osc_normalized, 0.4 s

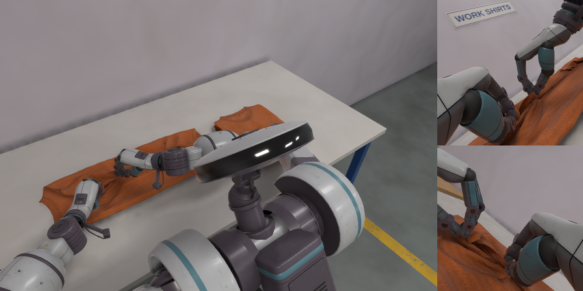R 717 96 849, 45 28 -85, 72 44 53, 0, tips 20 57 150, 30 68 154, 6 64 152. L 671 212 849, 55 -35 -76, -64 40 -65, 0, tips 22 -55 149, 30 -67 153, 6 -67 153. Base. Camera -195 379 1792, 59 -47 -66, -59 -80 4

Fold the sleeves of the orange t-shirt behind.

[-0.004, 0.000, -0.008, 0.016, -0.013, -0.012, 1.00, 0.000, 0.000, 0.000, 0.000, 0.000, 0.000, 0.000, 0.000, 0.000, 0.000, 0.000, 0.000, 0.000, 0.000, 0.000, 1.00, 0.000, 0.000, 0.000, 0.000, 0.000, 0.000, 0.000, 0.000, 0.000, 0.000, 0.000, 0.000]
